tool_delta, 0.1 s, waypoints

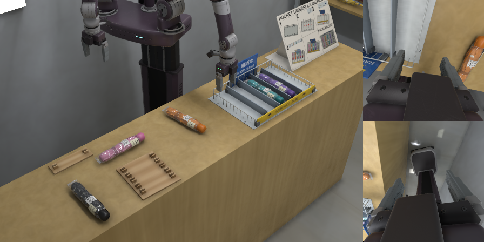R -393 1068 1775, 0 100 0, -88 0 47, 94. L 194 1181 1704, 2 100 1, -72 2 -70, 80. Base. Camera 2277, 0 63 77, 100 1 0

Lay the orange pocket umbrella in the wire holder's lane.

R500500500500500500500 L469587486499499499500 B500500500
